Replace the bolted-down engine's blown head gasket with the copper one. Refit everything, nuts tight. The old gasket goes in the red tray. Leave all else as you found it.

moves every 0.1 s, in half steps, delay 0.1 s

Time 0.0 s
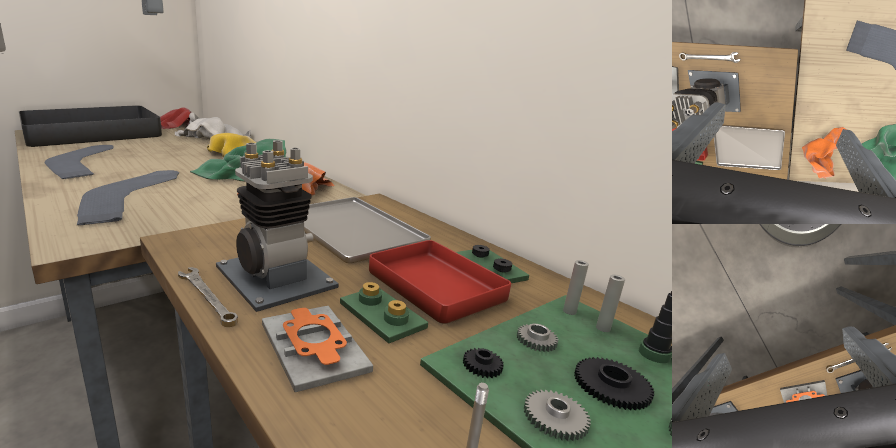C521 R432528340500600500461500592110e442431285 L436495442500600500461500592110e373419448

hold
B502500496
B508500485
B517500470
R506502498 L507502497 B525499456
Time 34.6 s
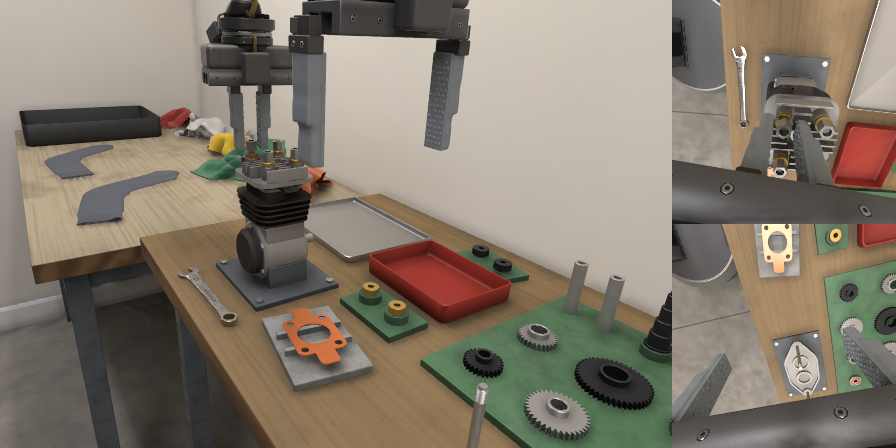C521 R512522341500600500584500554110e506430283 L476537412500600500595500531021e441440456

L500498500500614500500
L500500500500614500500
L498500501500614500500e496478484
L498500501500614500500
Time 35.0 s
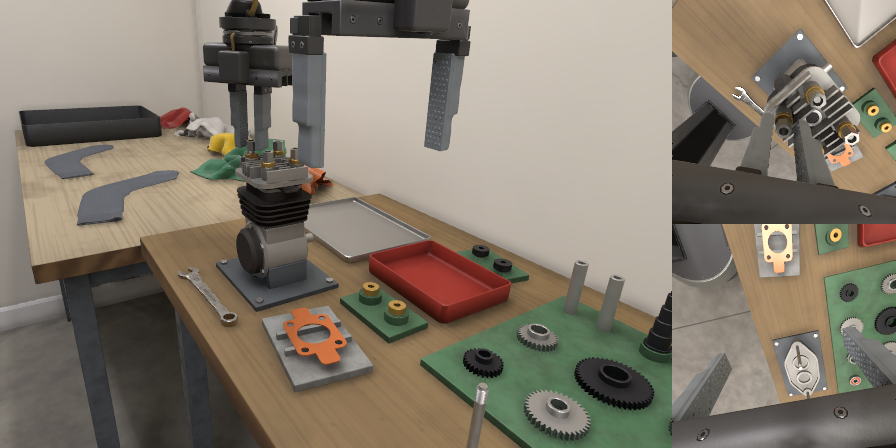C521 R512522341500600500584500554110e506430283 L476537412500600500587500451021e441436453

L500498500500616500500
L500500500500616500500
L500500500500614500500e494478481
L500500500500614500500
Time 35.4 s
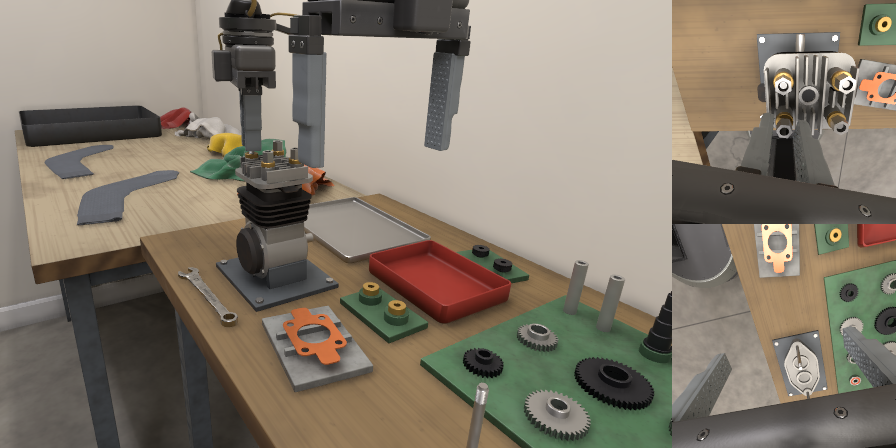C521 R512522341500600500584500554110e506430283 L476537412500600500522500402021e440432449

L500498500500614500500
L498500501498616501500e495480483
L498500501498616501500e496488491
L500500500500606500500e500498500
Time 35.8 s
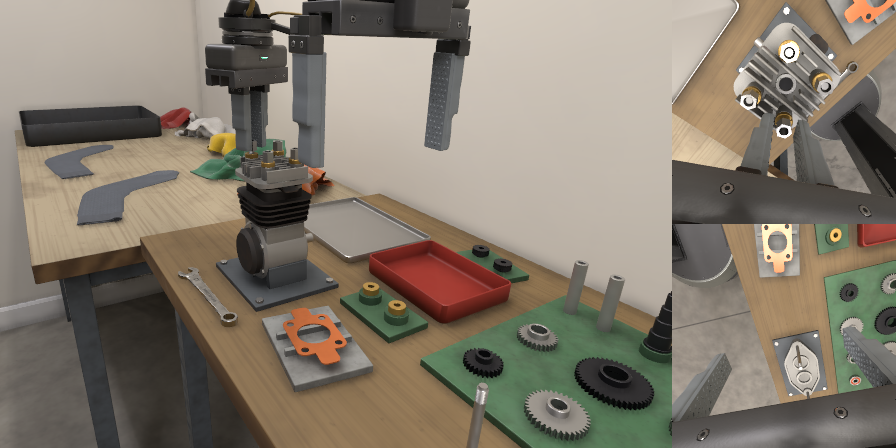C521 R512522341500600500584500554110e506430283 L476537412500600500442500418021e439428445

L500500500500568500500
hold
hold
hold
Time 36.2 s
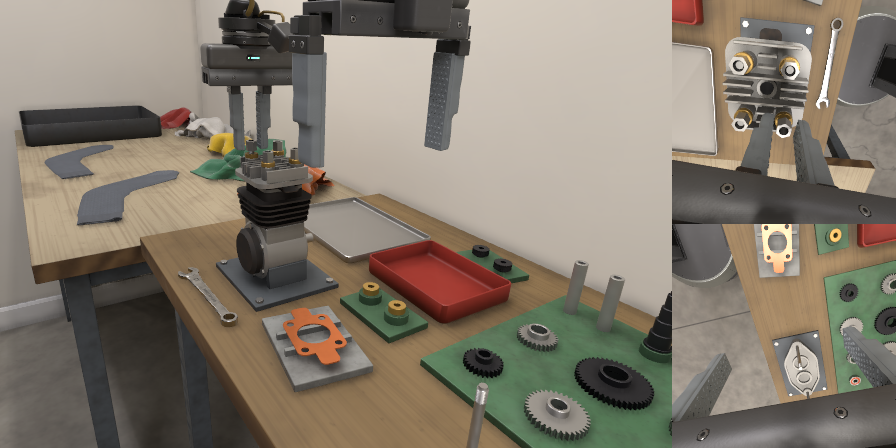C521 R512522341500600500584500554110e506430283 L476537412500600500409500458021e439428445

L500500500500500500479
hold
hold
hold
hold
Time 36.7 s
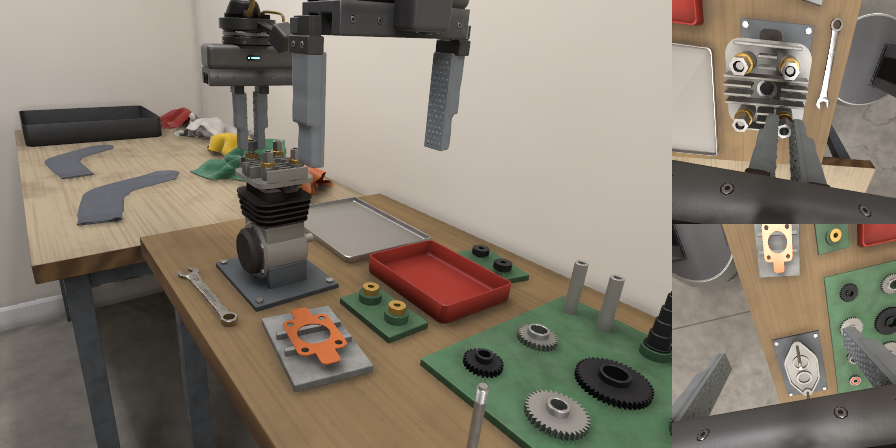C521 R512522341500600500584500554110e506430283 L476537412500600500409500458012e439428445

hold
L500498500500476500500
L500498500500432500500
L500498500499400498500
L500498500499390498500e503516516
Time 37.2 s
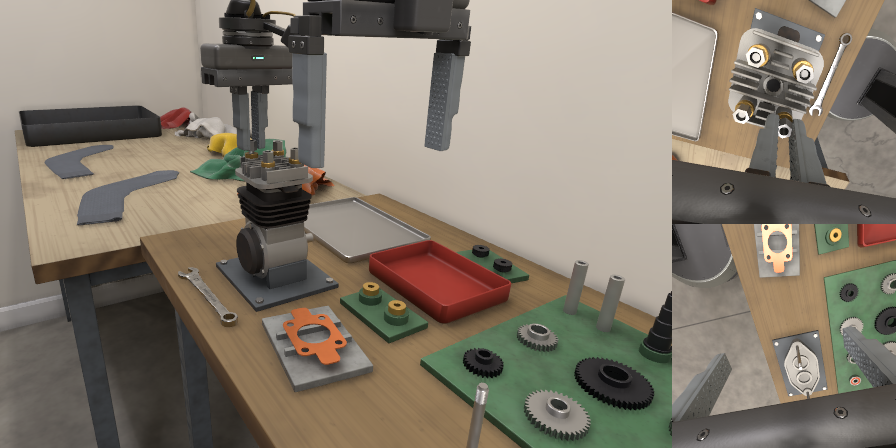C521 R512522341500600500584500554110e506430283 L476537412500600500428500431012e439429446

L500498500500388500500
L500498500500388500500
L500498500500388500500
L500496500500388500500e503514512
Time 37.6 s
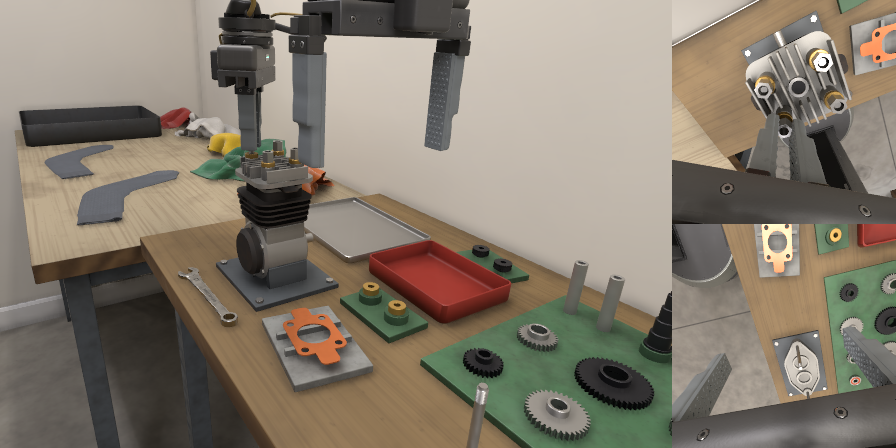C521 R512522341500600500584500554110e506430283 L476537412500600500501500400012e440433450

L500496500500388500500
L500496500500388500500
L500496500500388500500
L500496500500388500500e502514510
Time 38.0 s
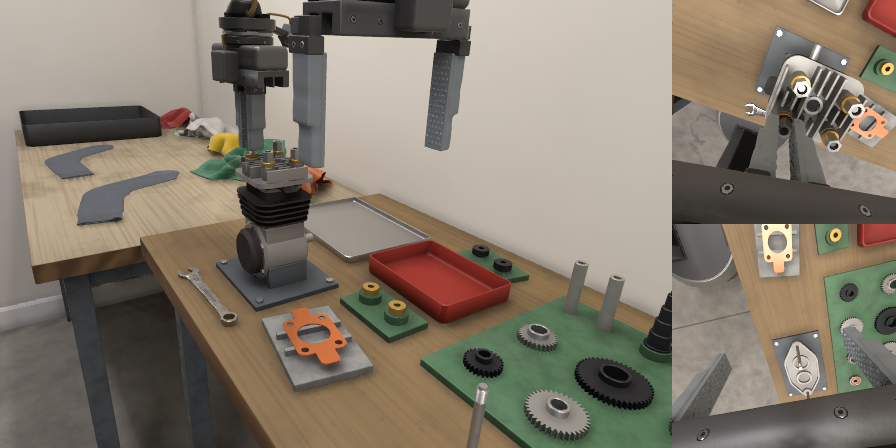C521 R512522341500600500584500554110e506430283 L476537412500600500574500432012e441437453

L500496500500388500500
L500494500500388500500
L500494500500388500500
L500494500500388500500e501512508
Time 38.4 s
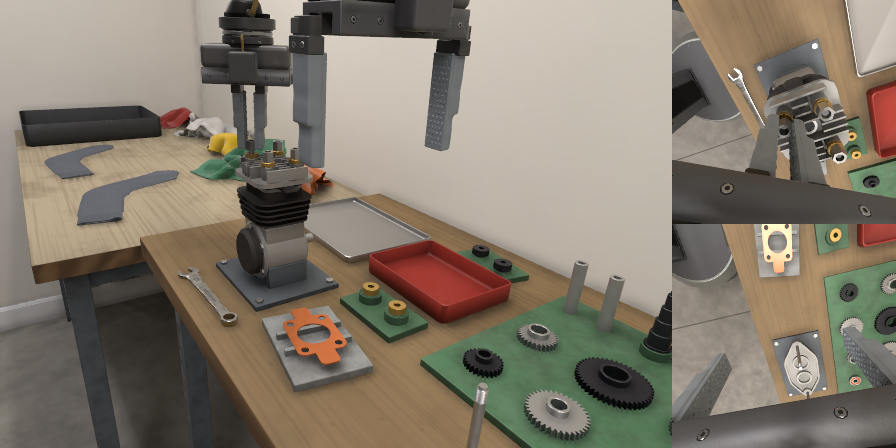C521 R512522341500600500584500554110e506430283 L476537412500600500600500508012e441441456

L498494501500390500500
L498494501500388500500
L498494501500388500500
L498494501500388500500e502510506
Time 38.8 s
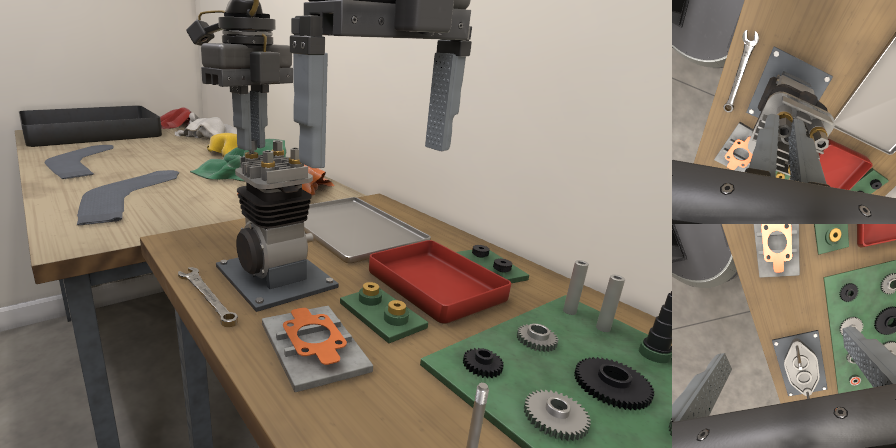C521 R512522341500600500584500554110e506430283 L476537412500600500562500578012e442445458

L498494501500414500500
L498496501500456500500
hold
hold
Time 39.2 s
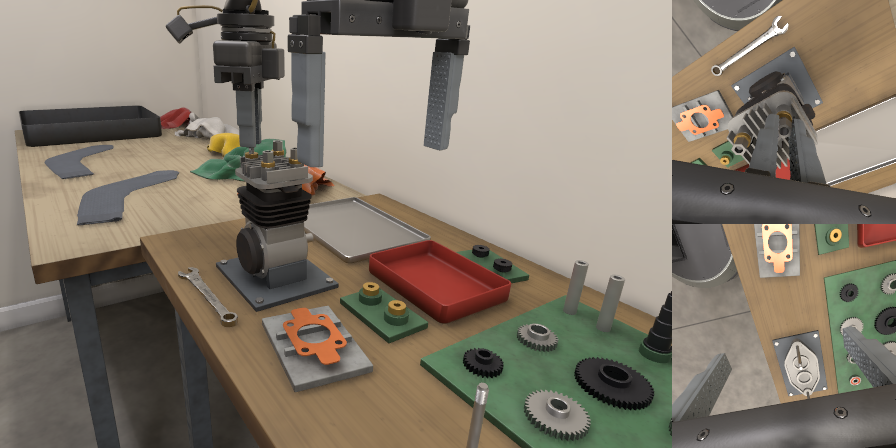C521 R512522341500600500584500554110e506430283 L476536412500600500517500598012e442447459

hold
L497480503500504500500e491474495
L495462513500508500500e480450498
L481464547500520500500e462454529
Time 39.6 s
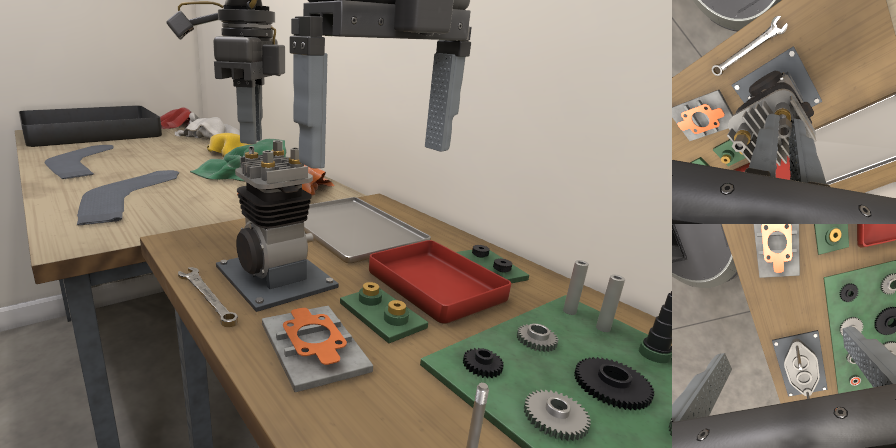C521 R512522341500600500584500554110e506430283 L476533413500600500520500598012e440442459

L467480581500532500500e448474563
L461492603500538500500e438486580
L460496610500538500500e435490577
L460498610501538502500
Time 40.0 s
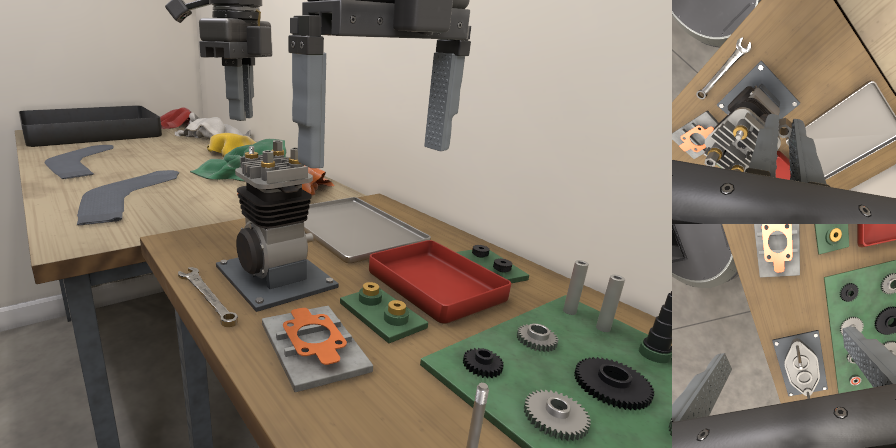C521 R512522341500600500584500554110e506430283 L469530429501600499541500591012e431438470

L461504608501540502500
L462528596501540502500
L467556586502540499500
L480584556502540499500
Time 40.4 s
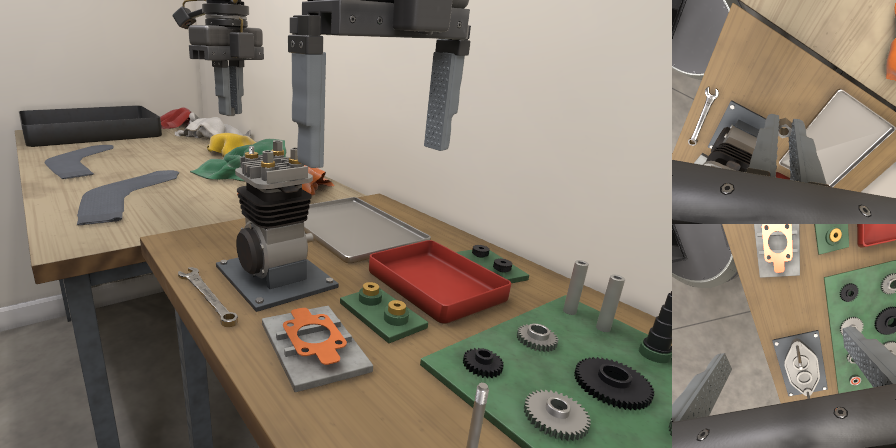C521 R512522341500600500584500554110e506430283 L461534451500600499566501575012e417440485

L491604530500538500500
L498614510500530500500
L499614503502522499500
L500614500501512497500
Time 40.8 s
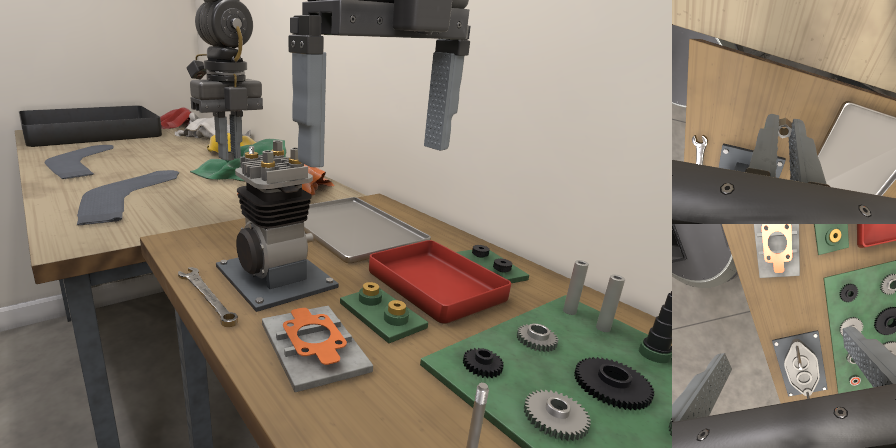C521 R512522341500600500584500554110e506430283 L459559457499600500583501556012e419459492

L499610498
L499600498e519570494
L500580500500500500500e516556491
L500556500e509536496
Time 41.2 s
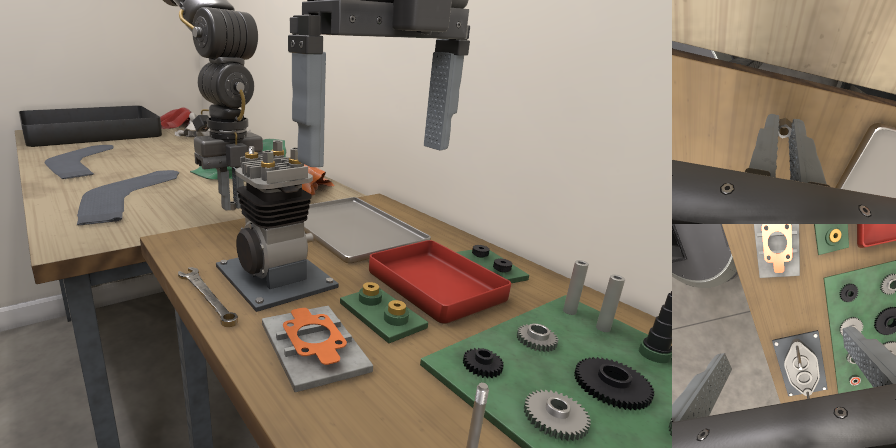C521 R512522341500600500584500554110e506430283 L459580457500600500584500554012e423474491

L499536498e506528498
L500514500e503512501
L500504500
hold
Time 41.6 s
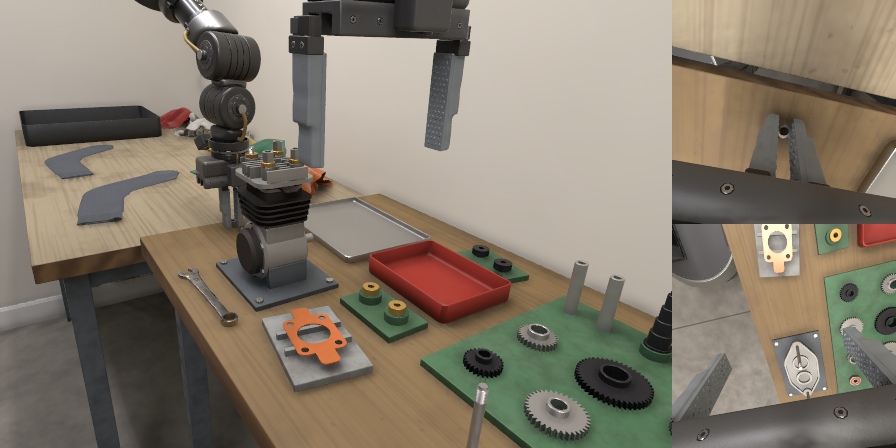C521 R512522341500600500584500554110e506430283 L458585457500600500584500554012e423477490

hold
L500500500500500500514
hold
hold
hold
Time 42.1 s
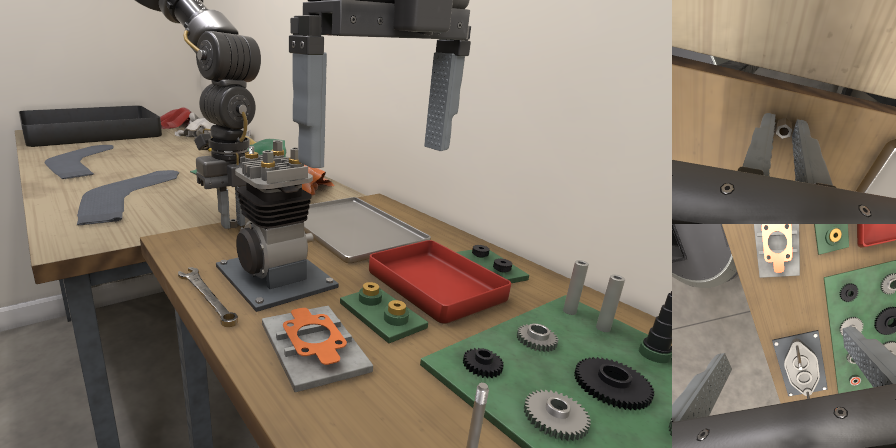C521 R512522341500600500584500554110e506430283 L459585457500600500584500554026e424477490

L500494500
L500468500
L500438500500510500500
L500410500500548500500
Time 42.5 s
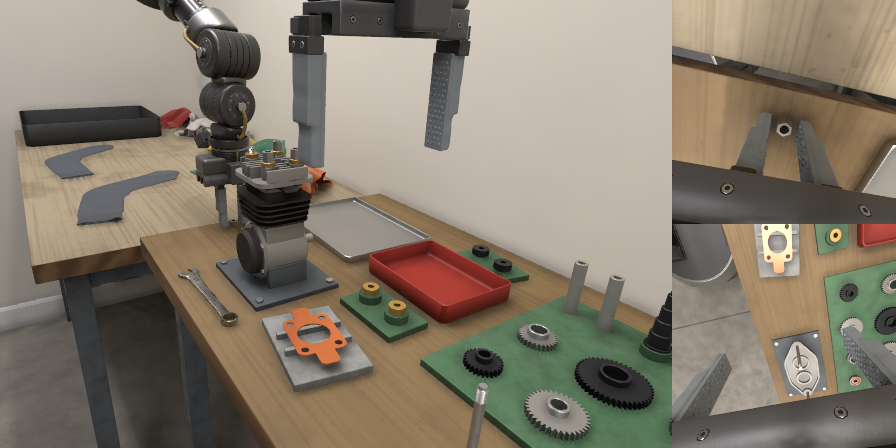C521 R512522341500600500584500554110e506430283 L459582457500600500584500554026e423476491

L499394498500588500500e488406497
L500386500500608500500e484398492
L500388500500610500500e478402490
L500388500500612500500e473406488
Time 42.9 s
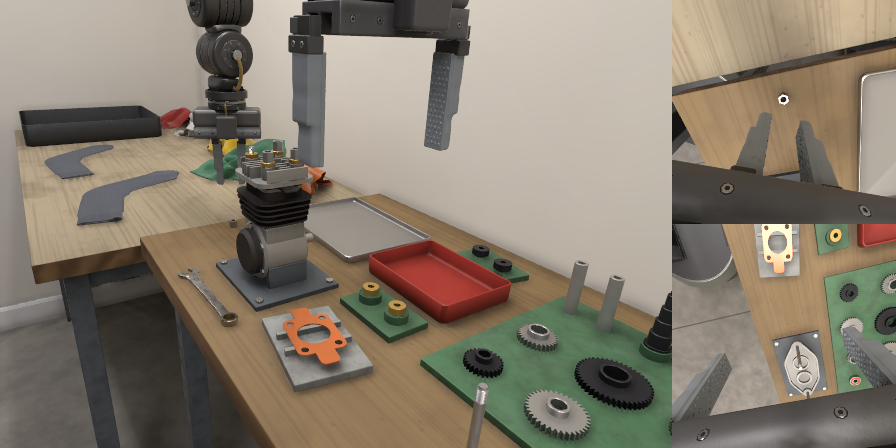C521 R512522341500600500584500554110e506430283 L459561457500600500600500503026e420458490

L502388495501612502500e474410480
L510396478501612502500e487418469
L526408459500610500500e505428455
L542436435500610500500e532446437
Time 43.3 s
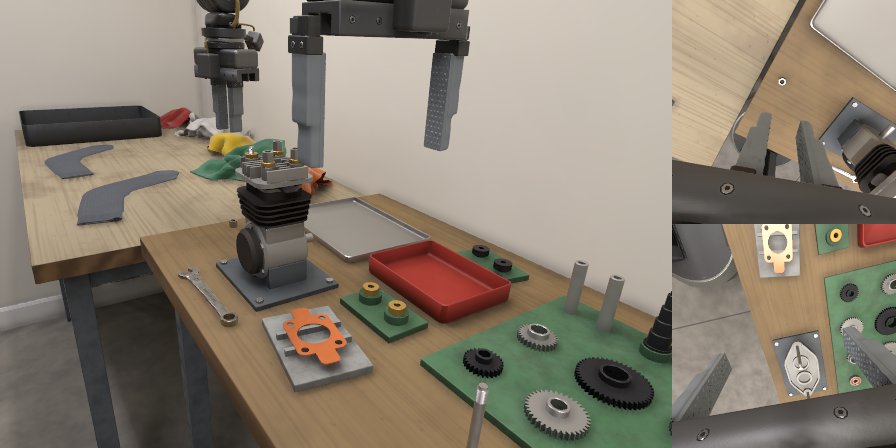C521 R512522341500600500584500554110e506430283 L459537455500600500570500429026e415438486

L554466417501612502500e555468425
L560490405501614502500e566482416
L561502403498612501500e567492411
L560506405500612500500e561496409
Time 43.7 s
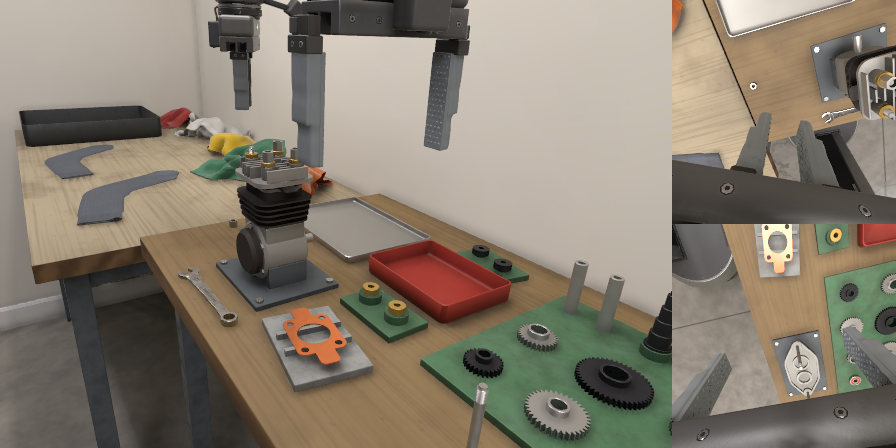C521 R512522341500600500584500554110e506430283 L470528439500600501495500400026e425430471

L560506405499612498500e557498404
L559506403497612499500e551498400
L558508406500610500500
L548520423500598500500
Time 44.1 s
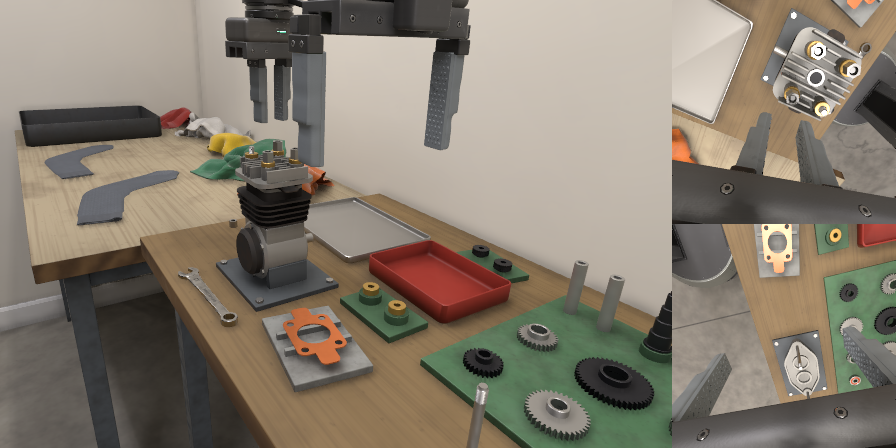C521 R512522341500600500584500554110e506430283 L483530419500600500423500436026e437429450

L537534443499584498500e534532447
L518538471499548498500e525538483
L505536491499518498500
L500520504
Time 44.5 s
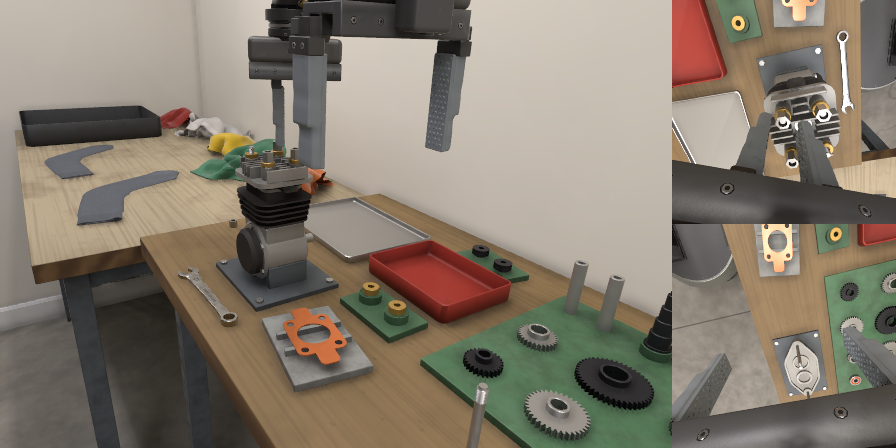C521 R512522340500600500584500554110e506430283 L491536406500600501401500488026e445434437

hold
hold
L499500498
L500500500500500500474
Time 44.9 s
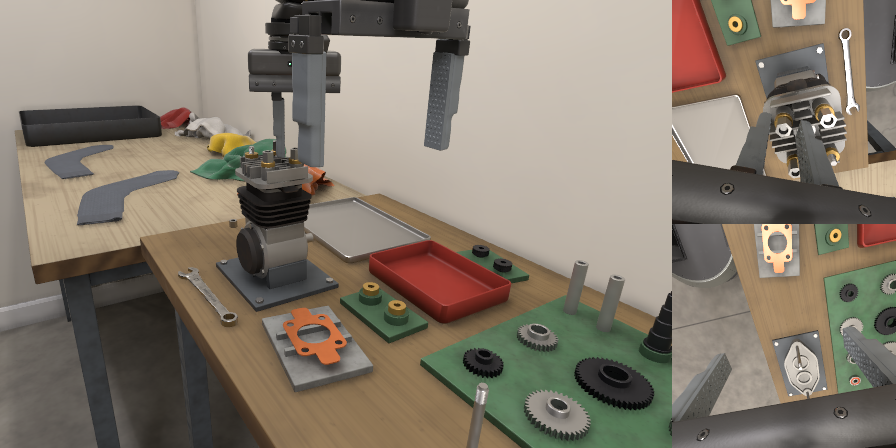C521 R512522341500600500584500554110e506430283 L491538406500600500401500489026e446436438

L500500500
L502500499
hold
L500500500500492500500
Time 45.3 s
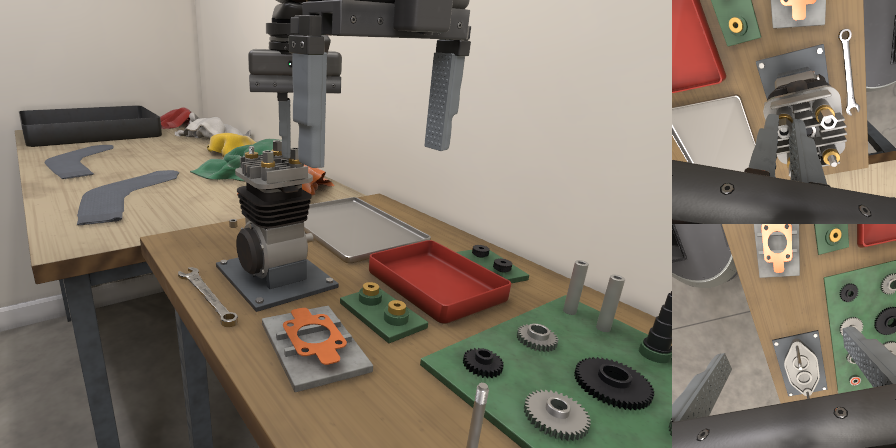C521 R512522341500600500584500554110e506430283 L491538406500600500401500489013e446436438

L500500500500452500500
L500500500500410500500
L500500500500390500500
L500500500500386500500
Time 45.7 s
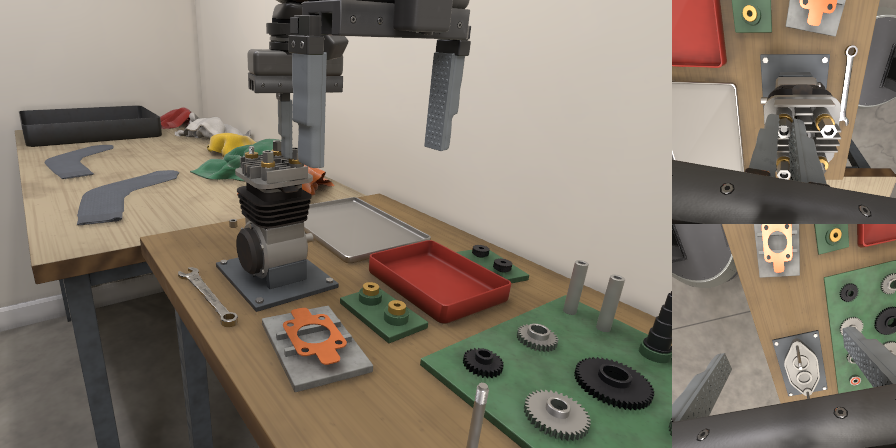C521 R512522341500600500584500554110e506430283 L491538406500600501415500448012e447440440

L500500500499384498500
L500500500499384498500
L500500500500384500500e504522514
L499500498500384500500
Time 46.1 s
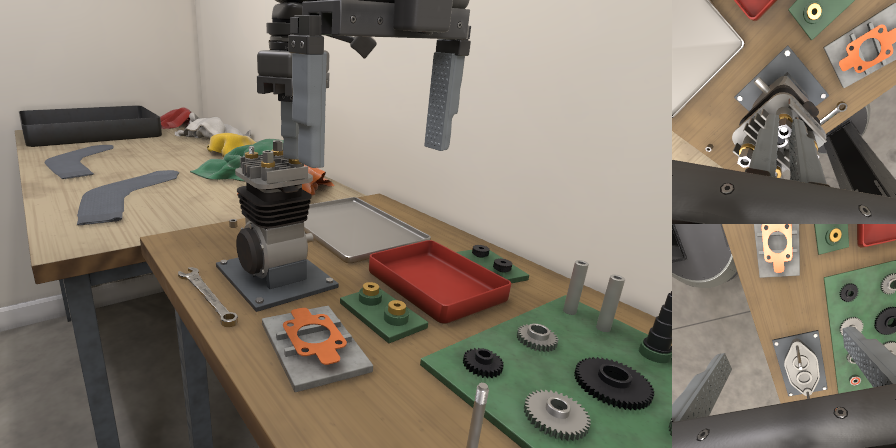C521 R512522341500600500584500554110e506430283 L491538406500600500472500404012e448445444

L499500498500384500500
L499500498500386500500e502510506
L499500498500386500500
L499500498500386500500e500500500
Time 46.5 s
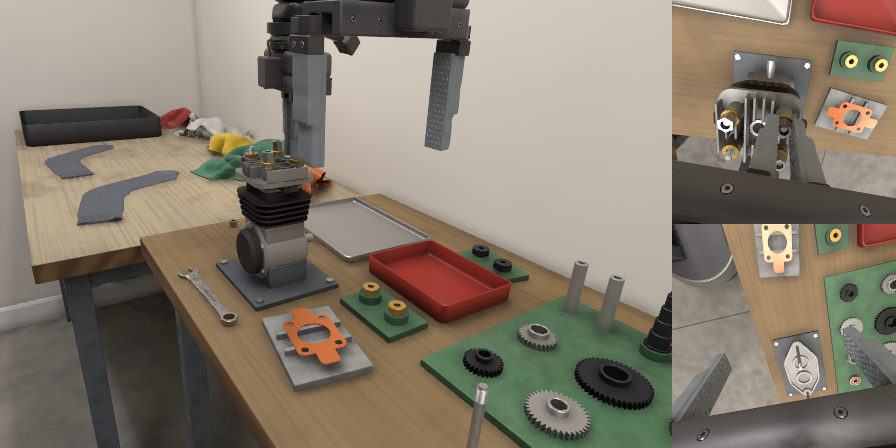C521 R512522341500600500584500554110e506430283 L491538406500600500554500416012e449449445

L499500498500386500500e498498501
L501500497500384500500e497494499
L501500497500386500500e499502503
L501500497500384500500e500500500
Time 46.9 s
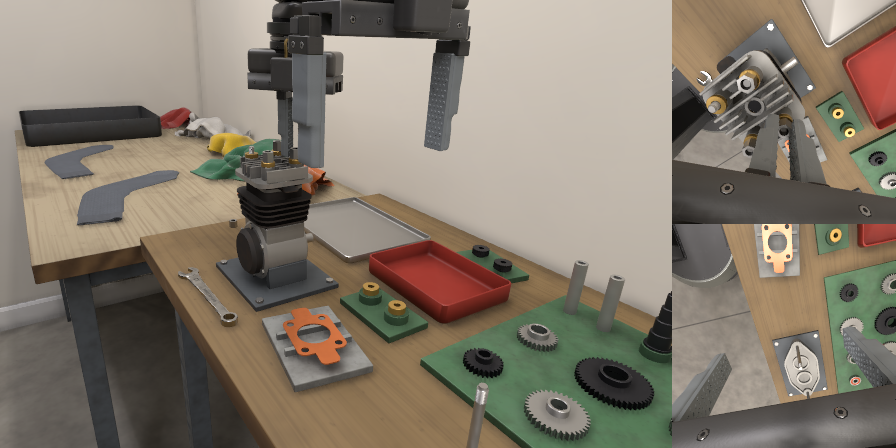C521 R512522341500600500584500554110e506430283 L491538406500600500599500484012e449449446

L501500497500384500500e501504502
L502500499500386500500e500498500
L502500499500386500500e499496498
L502500499500384500500e500500500
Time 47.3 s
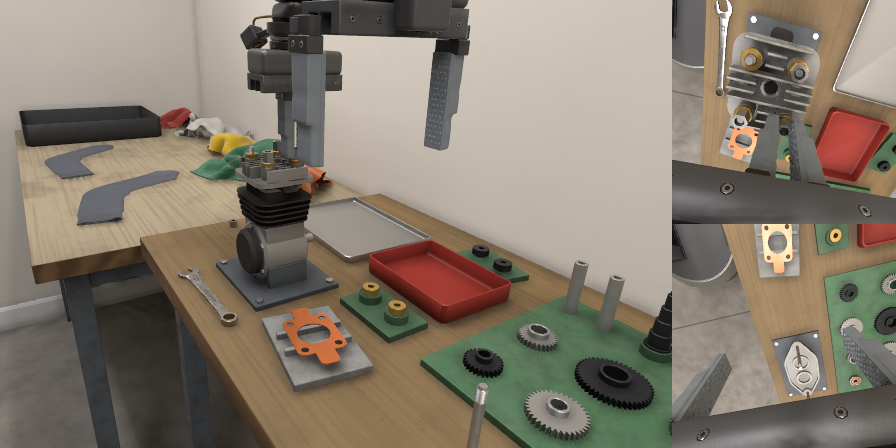C521 R512522341500600500584500554110e506430283 L491538406500600500578500563012e449449446

L502500499500384500500
L502500499500392500500e502510504
L502500499500432500500
L502500499500474500500
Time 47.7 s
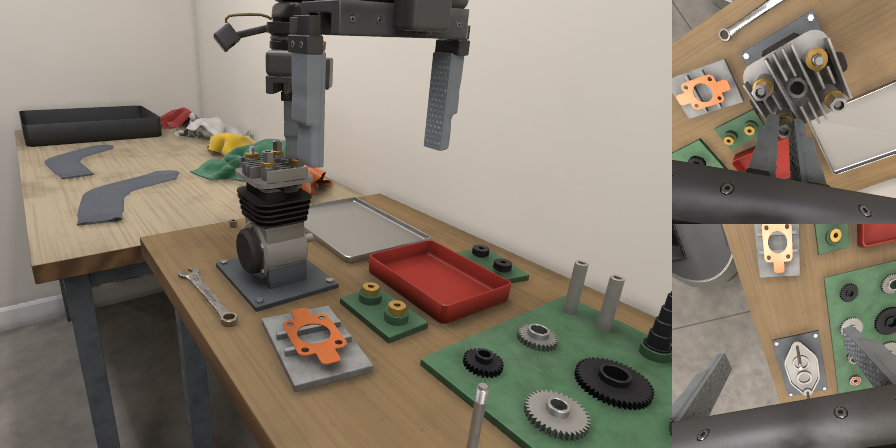C521 R512522341500600500584500554110e506430283 L491538406500600500506500600012e449450446

hold
hold
L502500499500502500510
L502500499500502500509
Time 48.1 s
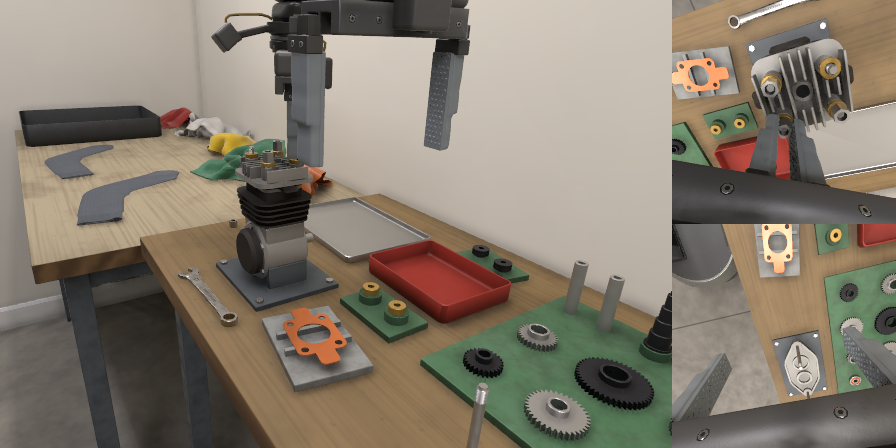C521 R512522341500600500584500554110e506430283 L491538406500600500494500600012e449450446

hold
hold
L498500501499508498500
L498500501499548498500
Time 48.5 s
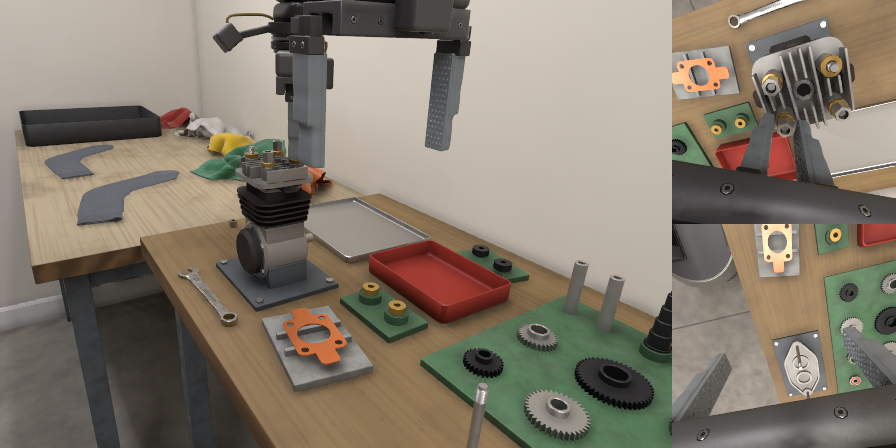C521 R512522341500600500584500554110e506430283 L492538406500600500495500600021e449450446

L498498501500592500500e495474489
L499500498502614499500
L499498498502618499500
L500500500500618500500
